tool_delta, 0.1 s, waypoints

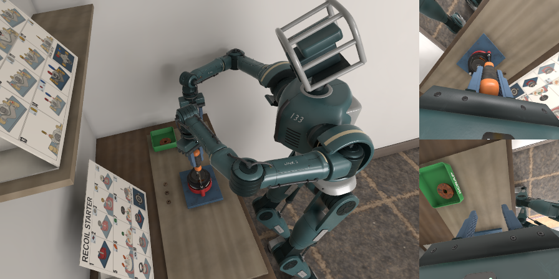R -156 867 1120, -1 100 0, 97 1 25, 55. L -125 799 779, 2 100 -2, -68 0 -73, 29. Base. Camera 1030, -6 67 74, 100 10 0

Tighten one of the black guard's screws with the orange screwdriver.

R499499499 L500501499500500501472 B500500500
